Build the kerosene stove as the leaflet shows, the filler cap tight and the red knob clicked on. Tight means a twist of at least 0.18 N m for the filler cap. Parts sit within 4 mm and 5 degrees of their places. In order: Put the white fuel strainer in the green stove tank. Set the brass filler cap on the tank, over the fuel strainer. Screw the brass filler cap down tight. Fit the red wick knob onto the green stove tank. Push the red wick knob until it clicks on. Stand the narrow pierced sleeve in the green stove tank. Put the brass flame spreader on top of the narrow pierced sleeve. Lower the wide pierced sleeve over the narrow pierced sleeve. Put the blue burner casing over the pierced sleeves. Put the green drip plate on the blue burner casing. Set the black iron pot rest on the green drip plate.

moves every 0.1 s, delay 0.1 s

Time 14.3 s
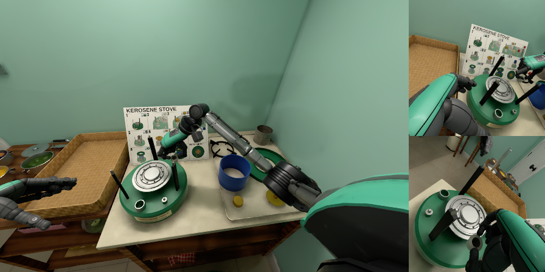C537 R469599342501600501401501485015t517525607i518566609m506545565r490542557l478541552e558582307 L411584292578559518530489405096t515512623i521394624m504394625r487393622l472396602e408596193 E477535

R464504455500498501500
R466507454
R469511454
R473515455500499500500
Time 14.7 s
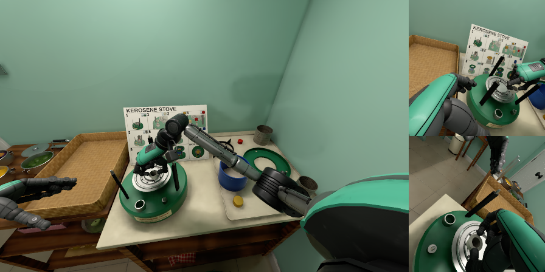C537 R453602321500600501401500483015t517525607i518566609m506545565r490542557l478541552e549587303 L411584292579559518530489405096t515512623i521394624m504394625r487393622l472396602e408596193 E477535

R481517463500498500500
R487518473
R493517484
R496516491
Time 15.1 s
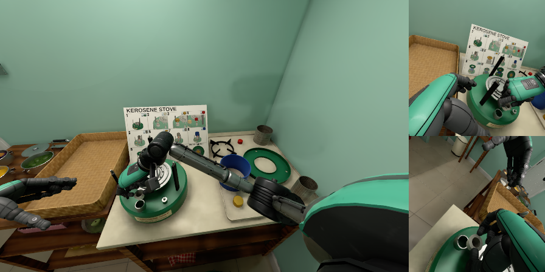C537 R447610309500600501402501481015t517525607i518566609m506545565r490542557l478541552e546591299 L411584292579559518530489405096t515512623i521394624m504394625r487393622l472396602e408596193 E477535

R499511496
R500507498
hold
hold
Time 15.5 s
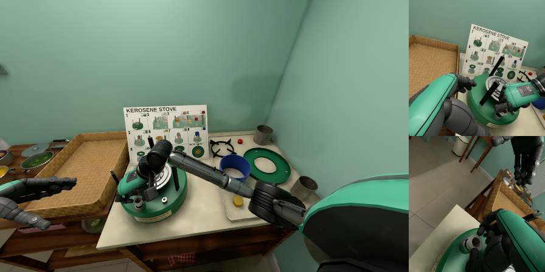C537 R446613308500600501402500481015t517525607i518566609m506545565r490542557l478541552e546592297 L411584292579559518530489405096t515512623i521394624m504394625r487393622l472396602e408596193 E477535

hold
R499501501499500501500
R498504502497500501500
R497509502
R498513502497499500500
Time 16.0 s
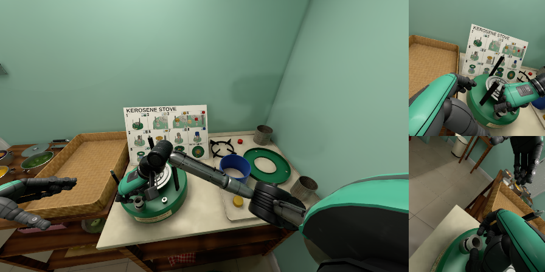C537 R446614309499600499402499481015t517525607i518566609m506545565r490542557l478541552e546592297 L411584292579559518530489405096t515512623i521394624m504394625r487393622l472396602e408596193 E477535

R499514501
R500511500
R500507499
R500505500
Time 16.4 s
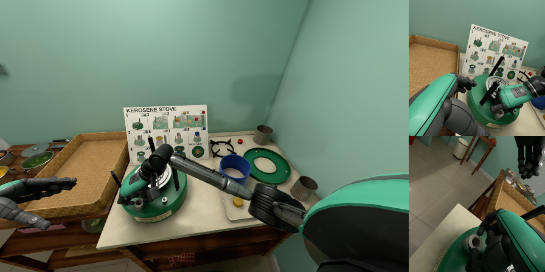C537 R445619309499600497402499480015t517525607i518566609m506545565r490542557l478541552e546593296 L411584292579559518530489405096t515512623i521394624m504394625r487393622l472396602e408596193 E477535

hold
hold
hold
R500499500500501500500t500501500i500497499
R500499500500502500500t500499500i500499500
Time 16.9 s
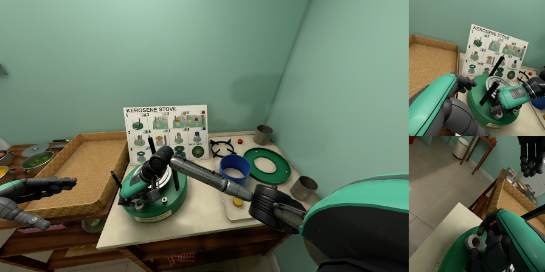C537 R445620309499600497402499480015t517525607i518566609m506545565r490542557l478541552e546593296 L411584292579559518530489405096t515512623i521394624m504394625r487393622l472396602e408596193 E477535

Ri500501500
R501500500500499501500t500498500i500502500
R501499500500499501500t500497500i500504500
R500497500500501500500t499493500i499509499m500499504r500500502l500499502
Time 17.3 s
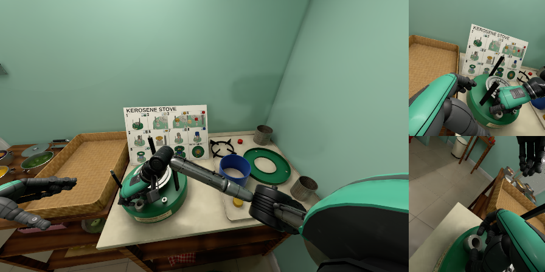C537 R445620309499600497402498481017t517524607i518567609m506545565r490542557l478541552e547594295 L411584292579559518530489405096t515512623i521394624m504394625r487393622l472396602e408596193 E477535

R500488500500500499500t498488505i498513502m500500506r501497504l501497503
R502476500501497500500t498488510i498514508m500500506r500498506l500498505
R506466500502493501500t498492507m500499505
R511461501502491500500r500501503l500500503
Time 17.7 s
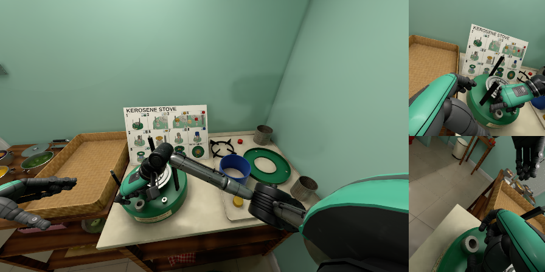C537 R446614309499600498402498479037t515511614i515583614m506544571r490540562l478539556e546591298 L411584292579559518530489405096t515512623i521394624m504394625r487393622l472396602e408596193 E477535

R521459503502490500500t499499500r500500502
R531460504502489501500t500499500m500500501r500500502l501500502
R541468505503489501500t501500500r500500502
R549477505503488500500
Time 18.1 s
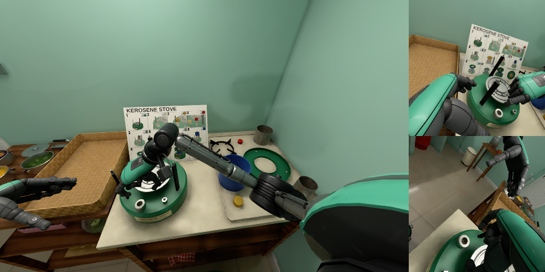C537 R453599310498600501406498467040t515509615i515585616m506543573r490540565l478539558e549588302 L411584292579559518530489405096t515512623i521394624m504394625r487393622l472396602e408596193 E477535

R554487506502488500500e538496498
R555493506502489501500
R556500507502489501500
R556504507502489500500
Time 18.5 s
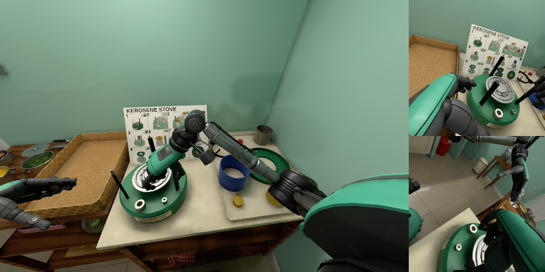C537 R477592313495600505413498451039t515509615i515585616m506543574r490540566l479539559e569585301 L411584292579559518530489405096t515512623i521394624m504394625r487393622l472396602e408596193 E477535

R556508506502489500500
R556511506502490501500
R556515506502490501500
R555517506502490501500e542487474
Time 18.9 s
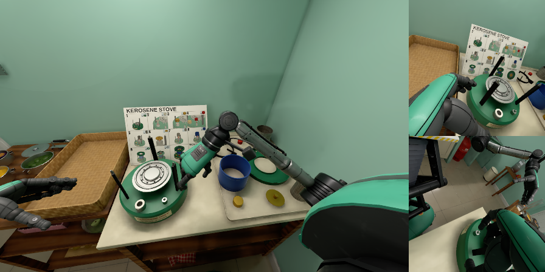C537 R499595315492599508421499438039t515509615i515585616m506543574r490540566l479539559e589581293 L411584292579559518530489405096t515512623i521394624m504394625r487393622l472396602e408596193 E477535

R553519506502490501500e537486473
R552522506501490501500e533485473
R552525506501490500500e529485473
R550529506502491500500
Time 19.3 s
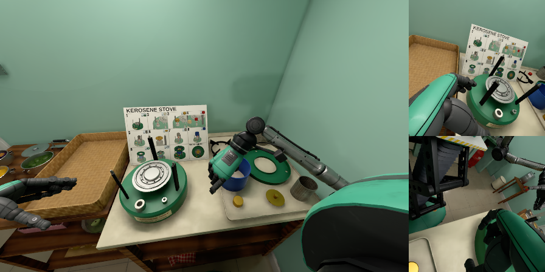C537 R521603318489599509431499428039t515509615i515585616m506543574r490540566l479539559e603575281 L411584292579559518530489405096t515512623i521394624m504394625r487393622l472396602e408596193 E477535

R546534506502491501500
R540538505501491501500
R528538504501493500500
R515533503501496500500
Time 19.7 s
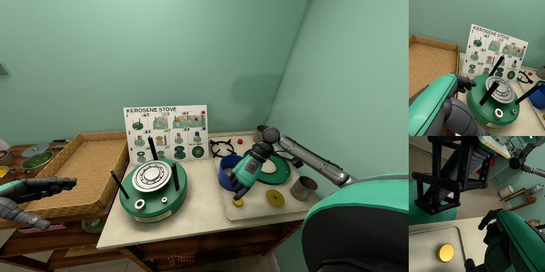C537 R538617320485598510441499419039t515509615i515585616m506543574r490540566l479539559e608574273 L411584292579559518530489405096t515512623i521394624m504394625r487393622l472396602e408596193 E477535

R506520501
R502508500
hold
hold
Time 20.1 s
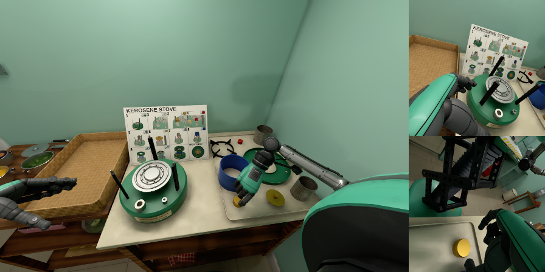C537 R540624321485598510443500418039t515509615i515585616m506543574r490540566l479539559e608575272 L411584292579559518530489405096t515512623i521394624m504394625r487393622l472396602e408596193 E477535

hold
Rt500498502i499503503
Rt501492506i499510507
Rt501485508i500513508
Rt499482505i501513504
Rt500488502i501510500
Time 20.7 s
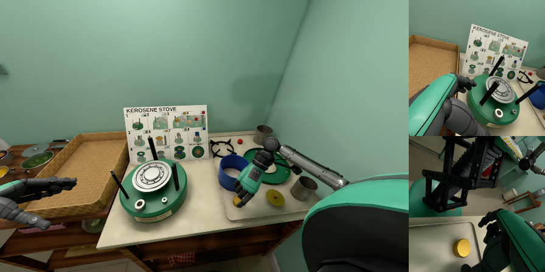C537 R540624321485598510443500418062t516494623i515599625m506543574r490540566l479539559e608575272 L411584292579559518530489405096t515512623i521394624m504394625r487393622l472396602e408596193 E477535

Rt500493500
Rt500498500
hold
hold
R499504501t500504501i500489502
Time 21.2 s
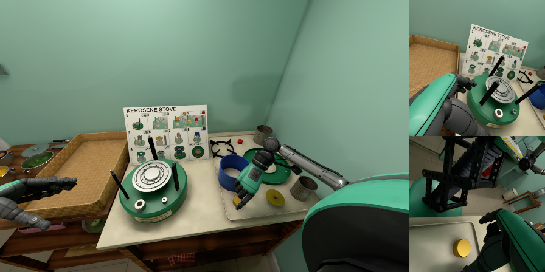C537 R540624321485598510443500418071t516488623i515605624m506543574r490540566l479539559e608575272 L411584292579559518530489405096t515512623i521394624m504394625r487393622l472396602e408596193 E477535

R499508501499500500500t500510502i500484502
R498510502t500514501i500484501
R498511502t500512501i500489500
R498511501499501500500i500495500
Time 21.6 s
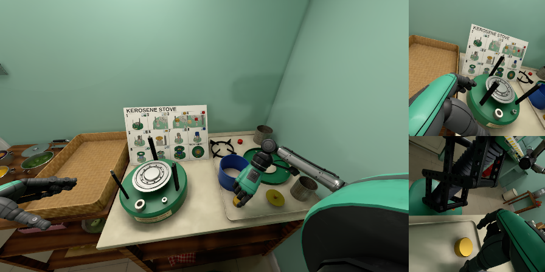C537 R540627321485598509442499418051t516500626i515588625m506543574r490540566l479539559e607576273 L411584292578559518530489405096t515512623i521394624m504394625r487393622l472396602e408596193 E477535

R499511501t500505499i500497500
R499510501t500498500i500497500
R498511501500500501500t499506500i500490500m500500499r500500498l500501499
R498511501t500502499i500501500m500500501r499500500l500501500
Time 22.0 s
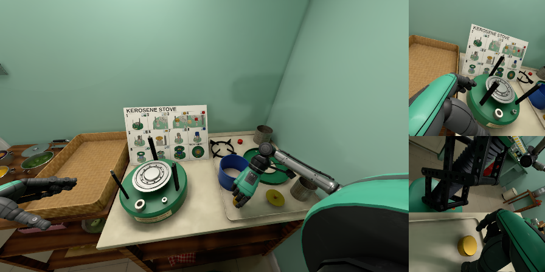C537 R539632322485599508442498419043t515504625i515581625m506543574r490540566l479539559e605578273 L411584292578559518530489405096t515512623i521394624m504394625r487393622l472396602e408596193 E477535

R498511501t500501499i500503500r500500501
R499509501t500502500m500500501r500500501l500500501
R499508501
R499506501t500503500
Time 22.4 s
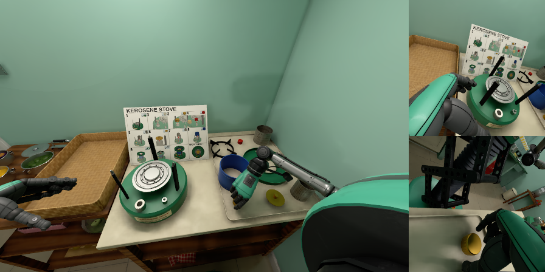C537 R538637322485598508442498419040t515508625i515584625m506543575r490540566l478539560e604580273 L411584292578559518530489405096t515512623i521394624m504394625r487393622l472396602e408596193 E477535

hold
R500501500
hold
hold
R500500500
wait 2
Rt500504500i500495500
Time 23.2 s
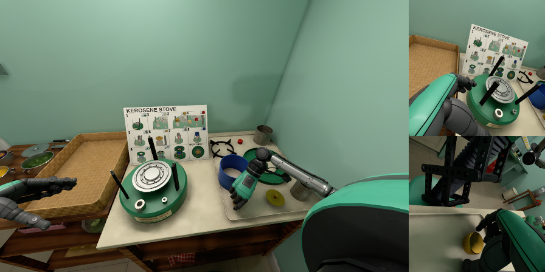C537 R538638322485598508442498419039t515510624i515584625m506543575r490540566l478539560e603580273 L411584292579559518530489405096t515512623i521394624m504394625r487393622l472396602e408596193 E477535

hold
Rt500504500i500495500
Rt500504500i500495500
Ri500495500
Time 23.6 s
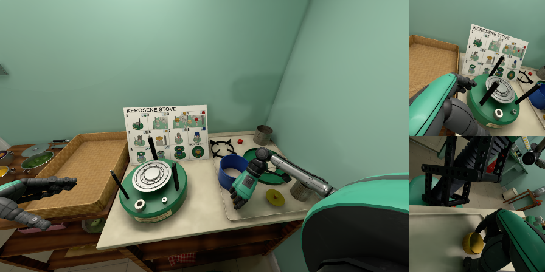C537 R538638322485598508442498419031t515514624i515578625m506543575r490540566l478539560e603580273 L411584292579559518530489405096t515512623i521394624m504394625r487393622l472396602e408596193 E477535

Rt500504500i500495500
Rt500504500i500495500
Rt500504500i500495500
Rt500504500i500495500
Ri500496499
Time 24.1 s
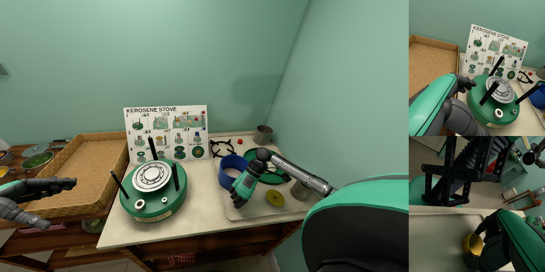C537 R538638322485598508442498419024t515518625i515572626m506543575r490540566l478539560e603580273 L411584292579559518530489405096t515512623i521394624m504394625r487393622l472396602e408596193 E477535

Rt501511498i501489497m500500497r500500498l501500498
Rt501518496i502483495r500500497
R499497499t501520496i502482496m500500497r500500497l501500497
R497491499t501520495i502481495m500500497r500500497
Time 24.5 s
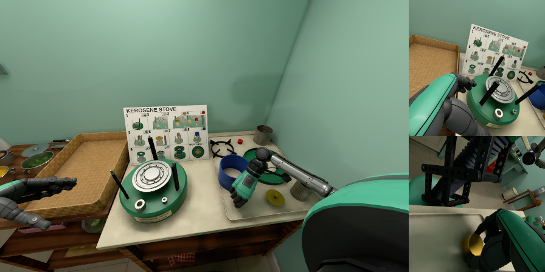C537 R538637322485598508442498419022t515520624i515571625m506543572r490540564l479539557e603580273 L411584292579559518530489405096t515512623i521394624m504394625r487393622l472396602e408596193 E477535

R491483497500501500500t501520495m500500497r500500497l501500498
R482476495500502500500t501521495i502480494m500500497r500500497l500500498
R471473491500504500500m500500497r500500497l500500498
R461471489500505500500i503479494m500500497l500500498
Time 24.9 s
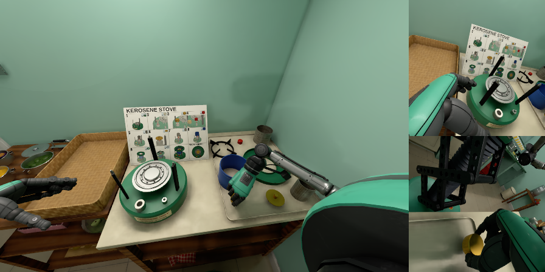C537 R531629320485598509440498420022t515520624i514571625m506543568r490540560l479540555e603580274 L411584292578559518530489405096t515512623i521394624m504394625r487393622l472396602e408596193 E477535

R454472488500506500500m500500497r500501497l500501498
R452474489500506500500t502522495m500500497l500501498
R450477489499507500500
R449478489500507500500
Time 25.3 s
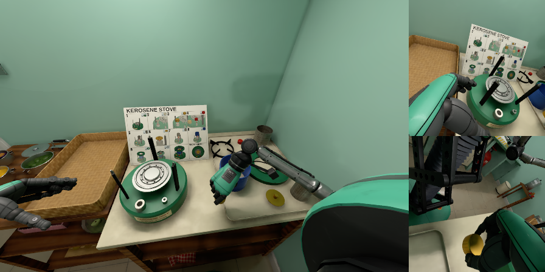C537 R512618316487599510433498426022t515520624i515571625m506543564r490541558l478541552e595584280 L411584292578559518530489405096t515512623i521394624m504394625r487393622l472396602e408596193 E477535

R448481490500507501500m500501499r500501499l500501499
R447483491500507501500
R447485491500507501500e458516516
R446486492500507500500t501522495m500501499r499501499e455514515
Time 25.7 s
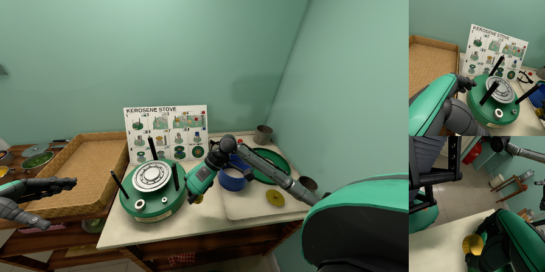C537 R490611312488599511426498433022t515520624i515571625m506544563r490542557l478541551e580591288 L411584292578559518530489405096t515512623i521394624m504394625r487393622l472396602e408596193 E477535

R446489493500507500500e453511514
R445491494500507501500e453508512
R445494495500507501500
R444497496500508501500
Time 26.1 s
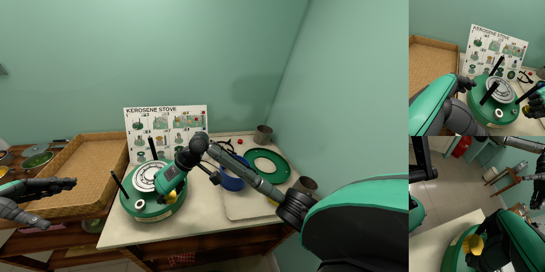C537 R468607309489599512420498441023t515520624i515571625m506545562r490542556l478542551e561594293 L411584292578559518530489405096t515512623i521394624m504394625r487393622l472396602e408596193 E477535

R448501497500507501500
R456505498500506501500
R468508500500505500500
R479510501
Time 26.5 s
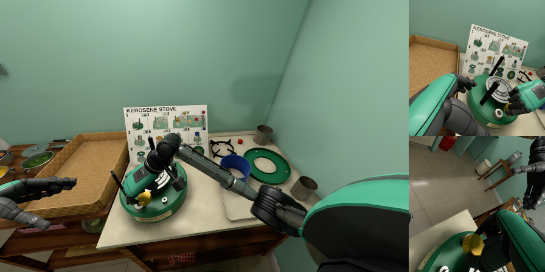C537 R449608308491599513415499448023t515520624i515571625m506545562r490542556l478542551e546594295 L411584292578559518530489405096t515512623i521394624m504394625r487393622l472396602e408596193 E477535

R489510501
R495507500
R499504500
hold
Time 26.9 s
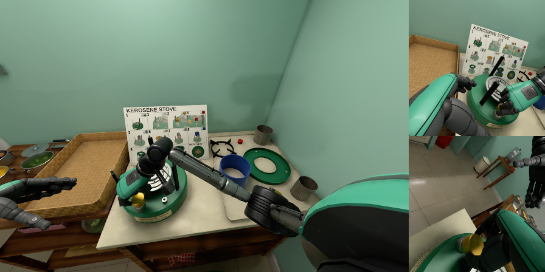C537 R446612308491599513414498449023t515520624i515571625m506545562r490542556l478542551e543594294 L411584292578559518530489405096t515512623i521394624m504394625r487393622l472396602e408596193 E477535

hold
hold
R500502499501500501500
R500506497502500501500
R500509497
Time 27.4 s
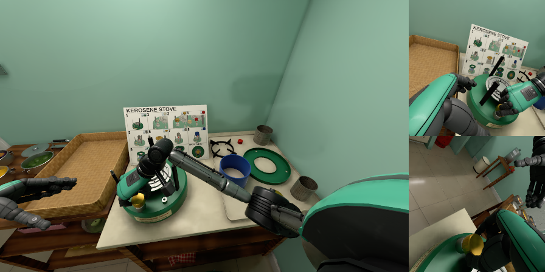C537 R446613308490598514414498449023t515520624i515571625m506545562r490542556l478542551e544595294 L411584292579559518530489405096t515512623i521394624m504394625r487393622l472396602e408596193 E477535

R500511498501500500500
R500510500
R500507500
R500503500
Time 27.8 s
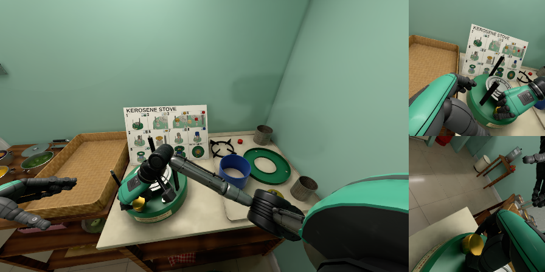C537 R446617308490598515414499449022t515520624i515571625m506545562r490542556l478542551e545596292 L411584292579559518530489405096t515512623i521394624m504394625r487393622l472396602e408596193 E477535

hold
hold
R500501500500507500500
R500501500500516500500
R499501501500531500500e503512481
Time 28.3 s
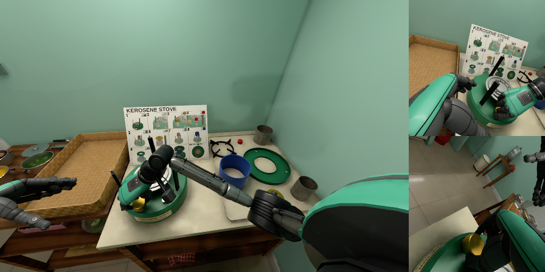C537 R446617308490598516411499454022t514520624i515571625m506545562r490542556l478542551e546597291 L411584292579559518530489405096t515512623i521394624m504394625r487393622l472396602e408596193 E477535

R498501502500543500500
R498501502500550500500e499509484
R499501502500552500500e496501498
R499501503500552500500e488497503
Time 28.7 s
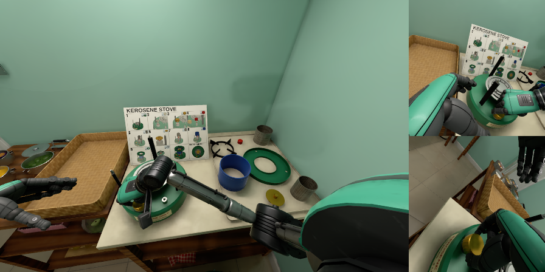C537 R445617308499598518400499502022t514520624i515571625m506545562r490542556l478542551e546601285 L411584292579559518530489405096t515512623i521394624m504394625r487393622l472396602e408596193 E477535

R499501504500552500500
R500501504500552500500
R500501504501549499500
R501501503501532499500
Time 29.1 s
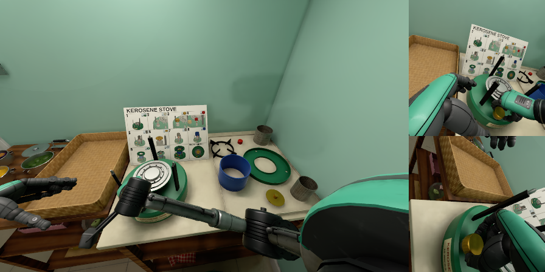C537 R445617309510599513427498568022t516520624i515571625m506545562r490542556l478542551e537601281 L411584292578559518530489405096t515512623i521394624m504394625r487393622l472396602e408596193 E477535

hold
hold
hold
R502500502500497500500t500516496i502484496
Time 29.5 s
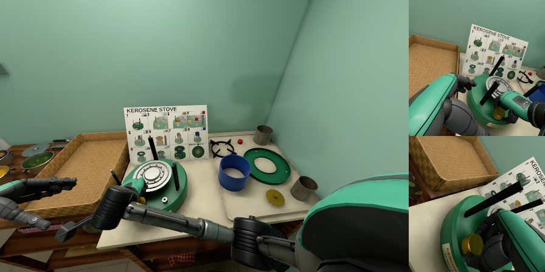C537 R445617309514599510449498586023t516520624i515571625m506545562r490542556l478542551e531601277 L411584292579559518530489405096t515512623i521394624m504394625r487393622l472396602e408596193 E477535

R502500501500490500500t500506499i501494499e511499509
R502501501500471499500t499500500i500501500
R503501500500452499500t499499500i500501500
R504500500500442500500t499499500i500502500
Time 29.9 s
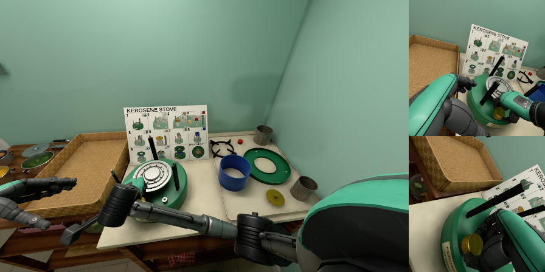C537 R445617309512598514428499569025t517518624i515572625m506545562r490542556l478542551e539601283 L411584292579559518530489405096t515512623i521394624m504394625r487393622l472396602e408596193 E477535

R503498499500439501500t499498500i500502500
R503498498499439500500t499496500i500504500m500499502r500499501l500499501
R502498498499440500500i500504500m500499506r501497503l500499504
R502498499499440501500i500504500r500499506l500499503
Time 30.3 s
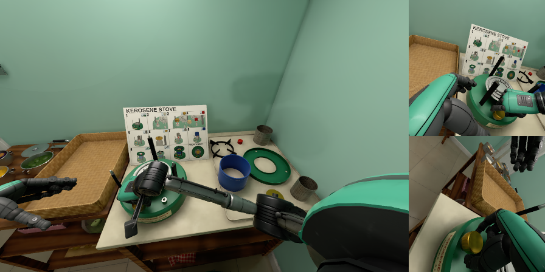C537 R446618309501598519400501503029t516516624i515576625m506545563r490542556l478541551e549596293 L411584292579559518530489405096t515512623i521394624m504394625r487393622l472396602e408596193 E477535

R502497500499443501500i500502500m500500506r500499505l501498503
R501497500499463501500m500500506l501499504
R500497500499484501500i500499500r500500502l501499504
Rm500500503r500500502
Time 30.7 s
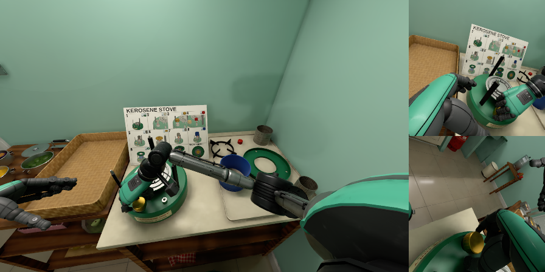C537 R446617308489598514423501436032t515514624i515579625m506544572r490540562l479539557e547587303 L411584292579559518530489405096t515512623i521394624m504394625r487393622l472396602e408596193 E477535

Rr500500502l500500502
Rr500500502
Rr500500502
R499500500499501500500t500505500i500495500m500500501
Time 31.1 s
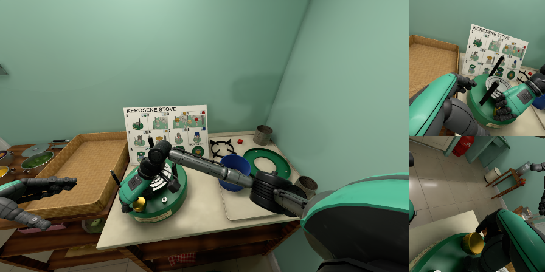C537 R446617308488598514424500435032t515514624i515579625m506544574r490540565l478539559e547587303 L411584292579559518530489405096t515512623i521394624m504394625r487393622l472396602e408596193 E477535

R499500499499502500500
R499500499499503500500t500505500i500495500
R500499500500504500500t500504500i500501500
R500499500500504500500t500504500i500501500
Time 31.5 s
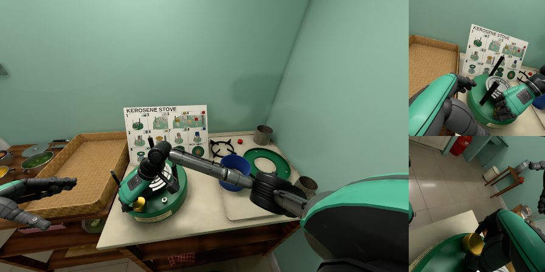C537 R446617308489599513422500438025t515519624i515575625m506544574r490540566l478539560e547587303 L411584292579559518530489405096t515512623i521394624m504394625r487393622l472396602e408596193 E477535

R500500500500505500500t500504500
R500500499500516500500i501496499
R499500498500536500500t500511498i501488498m500500497r500501498l501500498e510514485
R498500497500552500500t501518495i502480496r500500497
